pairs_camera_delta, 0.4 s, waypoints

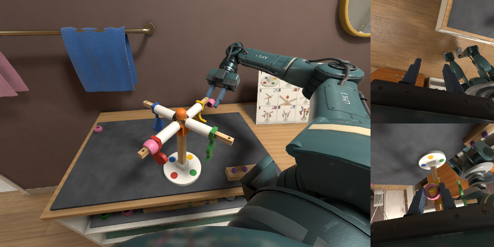R 97 -78 525, -45 89 -4, 80 38 -47, 31. L -457 103 135, -1 71 70, 99 -7 9, 48. Base. Head -37 40. Camera 1323, 0 -77 -64

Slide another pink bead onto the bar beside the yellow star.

R: position x=-5 y=+1 z=-8 rotation rx=-3.5 ry=-2.8 rz=+1.0 grip=-31 | L: position x=+0 y=+0 z=+0 rotation rx=+0.0 ry=+0.0 rz=+0.1 | base forward=+0 left=+0 turn_left=+0.0
